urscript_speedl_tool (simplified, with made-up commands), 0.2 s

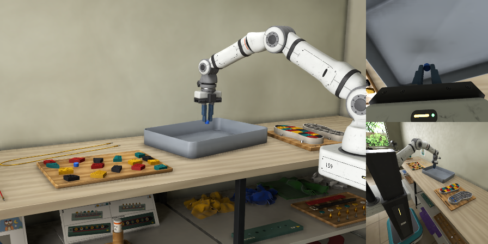R 109 365 1985, -1 100 0, 89 1 45, 18. Base. Camera 492, 0 19 98, 100 -1 0

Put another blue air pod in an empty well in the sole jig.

speedl(in_tool([-0.005, 0.205, -0.001, 0.00, 0.00, 0.05]), a=5)
rq_move(223)
set_base([0.002, 0.000, 0.00])
